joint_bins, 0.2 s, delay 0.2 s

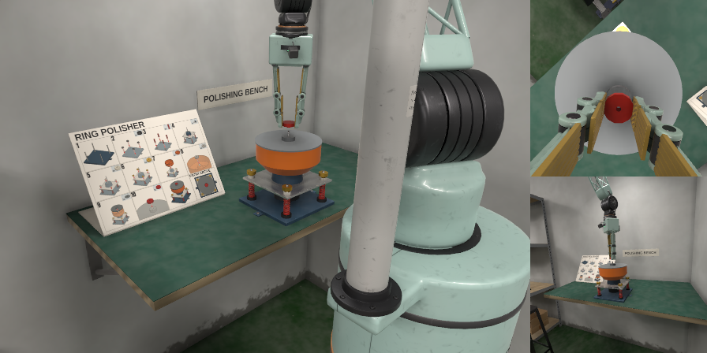R joints 26 30 119 0 31 -157, 611 -280 282, 0 0 -100, 75 66 0, 35. Torso joints 227. Base. Camera -265 608 625, 68 -62 -39, -67 -74 1

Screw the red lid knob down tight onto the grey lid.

128 130 128 128 126 128 38 128 128 128 128
